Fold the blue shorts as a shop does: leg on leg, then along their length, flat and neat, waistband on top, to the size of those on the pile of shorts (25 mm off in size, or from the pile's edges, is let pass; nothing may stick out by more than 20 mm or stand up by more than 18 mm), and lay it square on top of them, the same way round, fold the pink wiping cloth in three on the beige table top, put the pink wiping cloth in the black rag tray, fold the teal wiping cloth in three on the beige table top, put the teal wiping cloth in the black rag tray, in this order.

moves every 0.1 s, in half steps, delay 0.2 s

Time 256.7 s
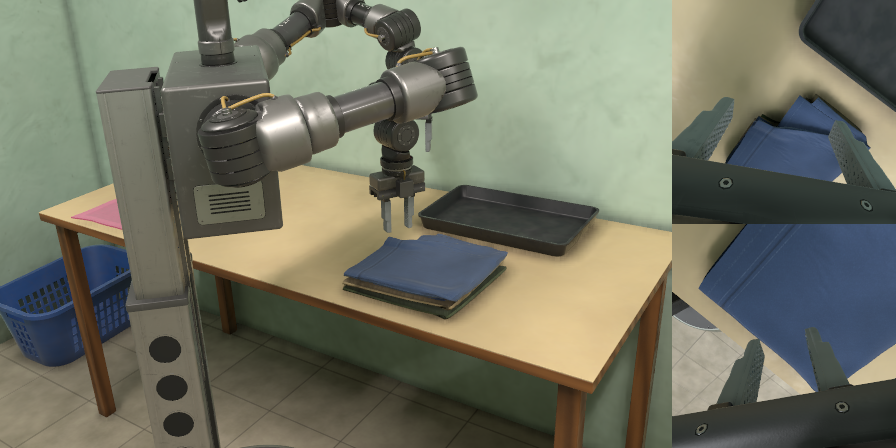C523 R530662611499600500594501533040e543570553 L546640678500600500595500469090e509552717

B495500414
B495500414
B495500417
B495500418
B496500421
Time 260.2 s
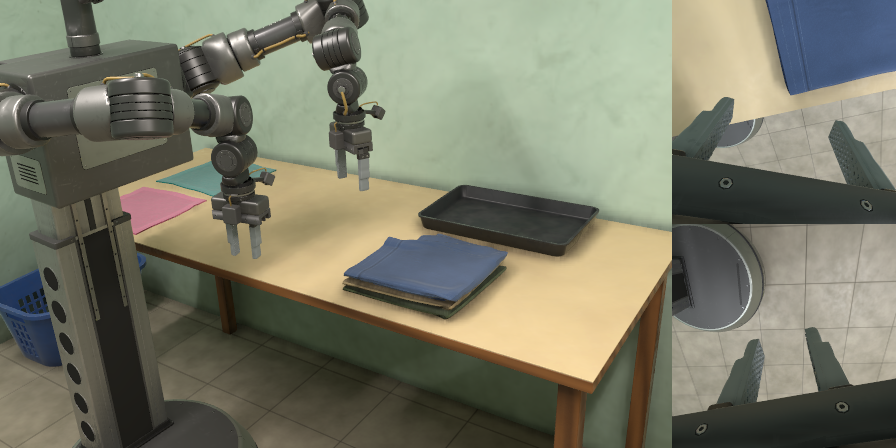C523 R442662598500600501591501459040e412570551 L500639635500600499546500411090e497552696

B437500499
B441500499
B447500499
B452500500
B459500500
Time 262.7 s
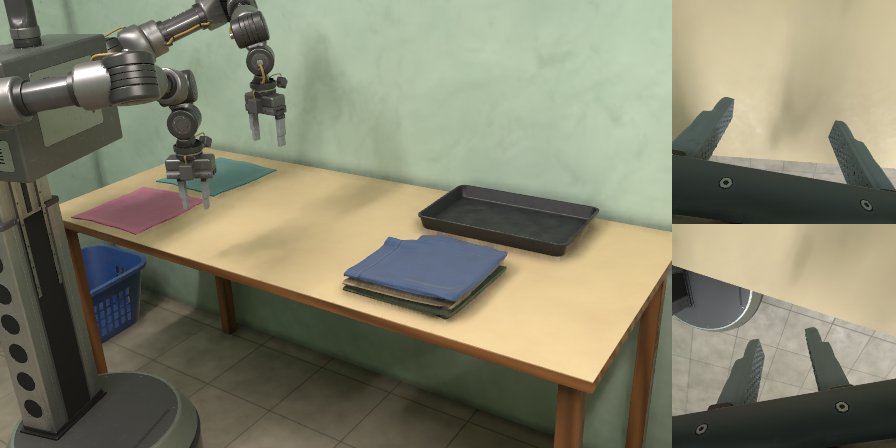C523 R410662671499600501600501497040e405570617 L449640727500600500577500436090e424553784

B496500584
L497498501 B496500585
B496500587
B496500587
B496500588
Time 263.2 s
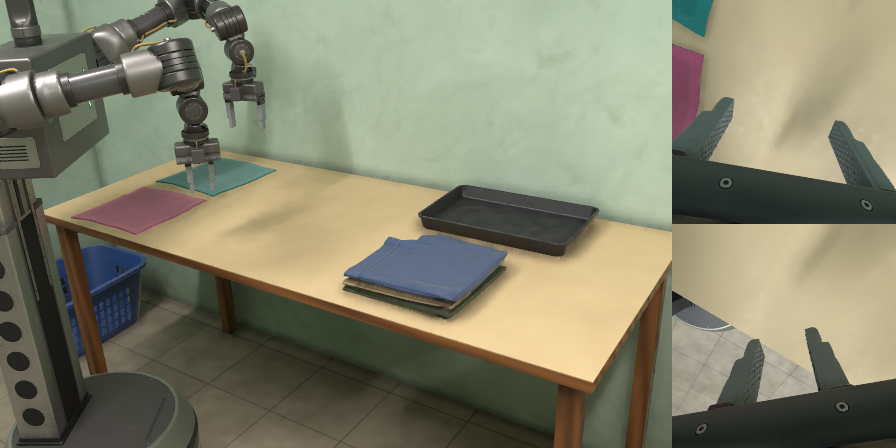C523 R407662701499600500596501527040e418570649 L428640767500600499592500462090e386553814

B496500587
B496500587
B497500584
B497500583
B496500580
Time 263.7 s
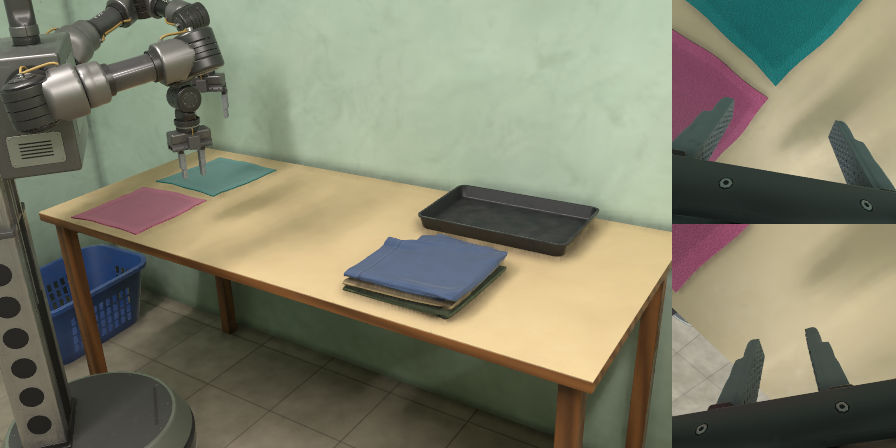C523 R394662730499600500583501556040e421570684 L393640799500600500600500492090e339552831

B496500576
B497500573
B497500569
L503500499 B497500564
B497500558
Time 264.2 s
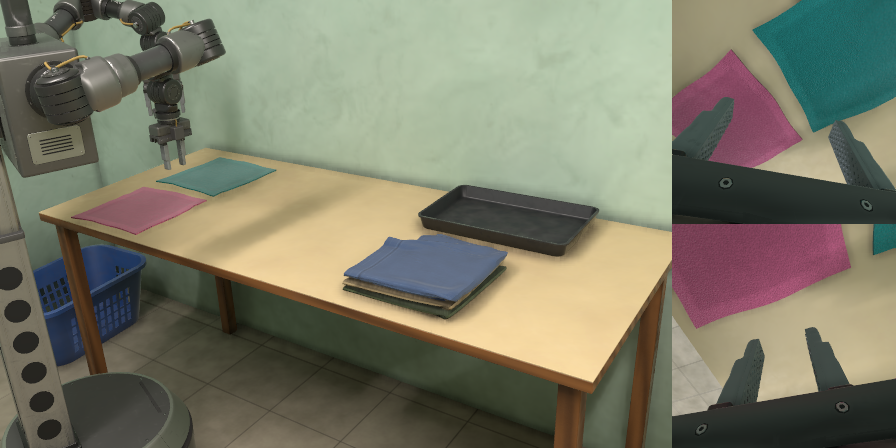C523 R376662752499600500564501577040e415570714 L356639818501600500598500520090e296552833

B497500553
B498500547
B498500541
L503500499 B498500534
R503500499 B499500527
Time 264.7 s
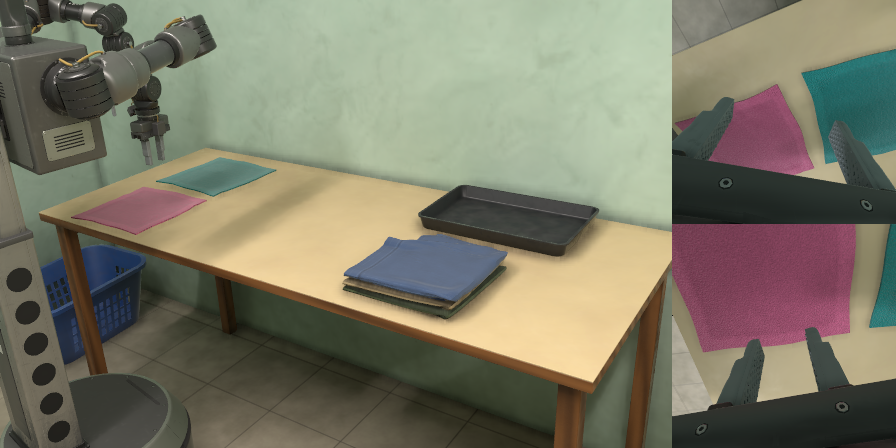C523 R360662763499600500548501588040e406570733 L327639824501600500592499539090e267553828

B499500520
B499500513
R503500499 L504500500
hold
hold
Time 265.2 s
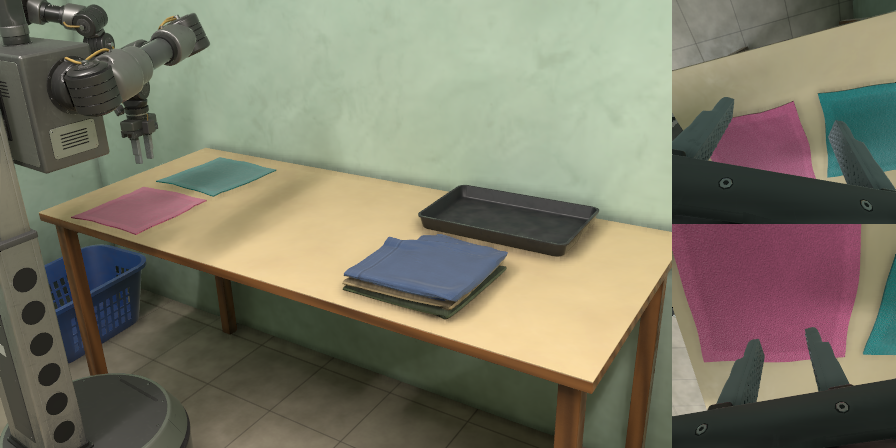C523 R353662767499600500541501591040e402570739 L315640825501600500589500547090e257553824

hold
hold
hold
R502504490500502500500 L498508484500496500496
R506508481500504500500 L499518465500492500488
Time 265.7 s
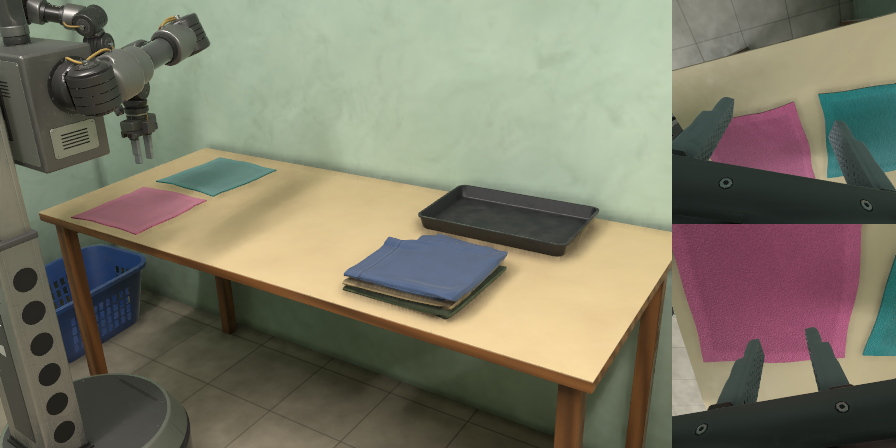C523 R353662767499600500541501591040e402570739 L316640825500600500589500546090e258553824

R512514470500506500500 L499530445500488500500
R513518464500508500500 L497538434500484500490
R514522460500510500500e521504491 L496544425500482500500
R515524459501510498500e514494493 L495548422500482500492
R515526459501508498500e511500494 L497550423500482500500
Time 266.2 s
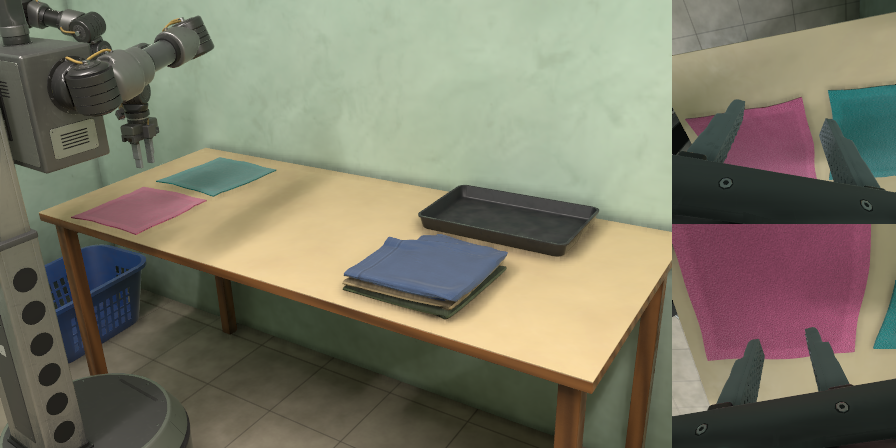C523 R355665761499600500545501589040e407572737 L315646813500600500584499555069e261557826

R512528460500508500500e518514492 L495550427498482499494
R513528462500508500500 L496550431498482499500
R513530464500508500500 L496552436497484501495
R510530465500506500500 L497552438499486502500
R510530470500506500500 L498550443500486500496
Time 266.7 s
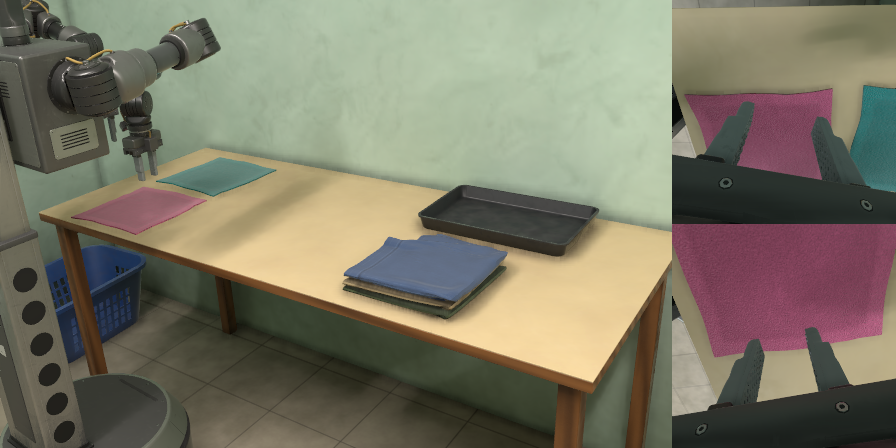C523 R359672751500600500552500586040e411575736 L314659795501600500574499567050e272565828

R510532471498506499500 L496552446500486500500e559544498
R509532473 L496552453500488500497e559544494
R507532477500502500500 L496552457500488500500
R507532479 L498552462500490500500
R508532481500502500500 L497552466498490499500
